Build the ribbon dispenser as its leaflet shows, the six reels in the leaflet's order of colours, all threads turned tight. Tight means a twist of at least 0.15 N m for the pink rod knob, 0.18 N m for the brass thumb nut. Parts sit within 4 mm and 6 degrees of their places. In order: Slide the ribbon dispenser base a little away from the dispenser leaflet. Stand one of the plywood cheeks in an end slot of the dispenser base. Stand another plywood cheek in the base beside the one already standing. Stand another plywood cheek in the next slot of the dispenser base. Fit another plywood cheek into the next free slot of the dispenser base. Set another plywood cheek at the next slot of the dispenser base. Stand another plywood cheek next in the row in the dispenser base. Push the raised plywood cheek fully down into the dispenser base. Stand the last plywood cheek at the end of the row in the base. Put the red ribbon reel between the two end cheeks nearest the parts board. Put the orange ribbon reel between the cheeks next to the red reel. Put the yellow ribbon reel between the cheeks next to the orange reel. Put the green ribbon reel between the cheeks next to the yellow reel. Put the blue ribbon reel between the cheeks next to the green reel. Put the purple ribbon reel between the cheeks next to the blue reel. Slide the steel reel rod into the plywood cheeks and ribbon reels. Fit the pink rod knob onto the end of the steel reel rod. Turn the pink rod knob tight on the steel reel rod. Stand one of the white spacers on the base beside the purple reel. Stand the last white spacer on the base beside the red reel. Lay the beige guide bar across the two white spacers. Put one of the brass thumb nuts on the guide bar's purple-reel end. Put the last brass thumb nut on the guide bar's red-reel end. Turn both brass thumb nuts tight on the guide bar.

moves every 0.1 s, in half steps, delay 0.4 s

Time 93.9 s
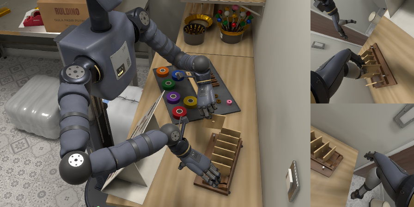C544 R535738404500600500593500462096t515477617i521617618m504618619r488618615l472614595e443678373 L553736473536593491525500597000t515462625i523446625m506448626r490458556l478458551e528731569

L500530398498508500500
L500550420498508500500
L500568447
L499578467498502502500
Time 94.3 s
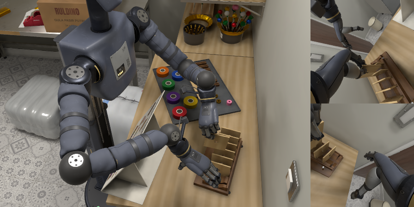C544 R535738404500600500593500462096t515477617i521617618m504618619r488618615l472614595e443678373 L552733443535593488534499594000t515462625i524446625m507448626r490457556l478458551e535724542

L502576484498502502500
L501562494
L500540500
hold
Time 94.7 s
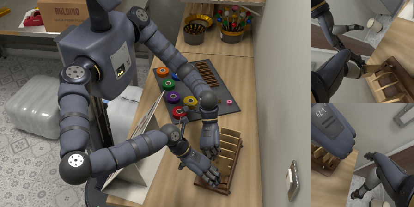C544 R535738404500600500593500462096t515477617i521617618m504618619r488618615l472614595e443678373 L551744427535593487538499593000t515462625i524446625m507448626r490457556l478458551e534721529

hold
hold
hold
hold
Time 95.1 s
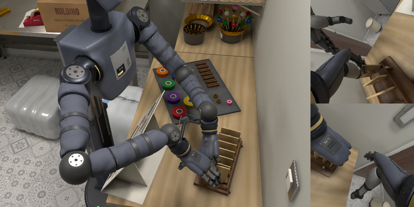C544 R535738404500600500593500462096t515477617i521617618m504618619r488618615l472614595e443678373 L551756425534593486539500592000t515462625i524446625m507448626r490457556l478458551e530724529

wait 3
L498504502497504495500m498511494
L497506503496510491500
L497510503495514487500
L498514502495512487500
L498526502495508493500
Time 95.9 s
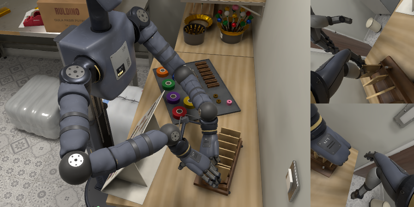C544 R535738404500600500593500462096t515477617i521617618m504618619r488618615l472614595e443678373 L551755425534593486539500592000t515462625i524446625m507448626r490457556l478458551e530724529

L500532500
L500534500500500500500
L500528500t500489496i499504498m500508495
L500516500t500496499i500501500m500503499
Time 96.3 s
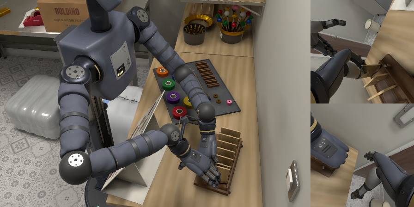C544 R535738404500600500593500462096t515477617i521617618m504618619r488618615l472614595e443678373 L551758426541589480546499589000t515462625i524446625m505448626r490457556l478458551e530726532

L500506500t500501500i500499500m500499500
Lt500502500i500497500m500498500
L500498500t500503500i500496500m500497500
L500484500t500504500i500495500m500496500
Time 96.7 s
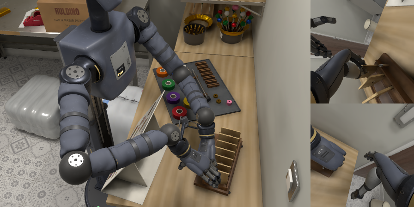C544 R535738404500600500593500462096t515477617i521617618m504618619r488618615l472614595e443678373 L551764426541589479547500588000t514462625i523446625m505448626r490457556l478458551e528727533

L501468504i500497500m500495500r500501502l500501502
L502456527501496504500t501510499i500490500m501487499r500501503l500501503
L502452556501490506500t501516499i500483500m501481499r500502507l501502506
L505464589502484511500t501523499i500476500m501478500r500500505l500501504
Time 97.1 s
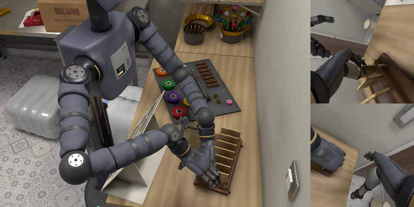C544 R535738404500600500593500462096t515477617i521617618m504618619r488618615l472614595e443678373 L551765426541589479547500588005t514465625i523443625m505446626r490457556l478458551e528727533

L505480614503480515500t500526500i500473500m501474500r500501503
L505488624502478517500t500524500i500475500m501474500r500500502l500500502
L503490626502478517500t500517500r500500502
L499496625502478517500r500500502
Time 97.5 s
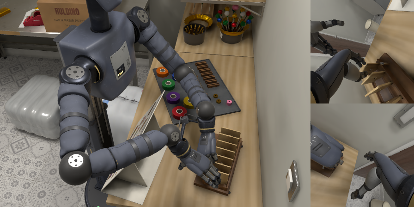C544 R535738404500600500593500462096t515477617i521617618m504618619r488618615l472614595e443678373 L551757431540590480544501590026t515474624i524433625m505433625r490459559l478460554e530727537

L493500623504478517500r500500502l501500501
L485508622504478517500l501500501
L477514620504478517500r500500502e457496611
L467522618502478517500l500501501
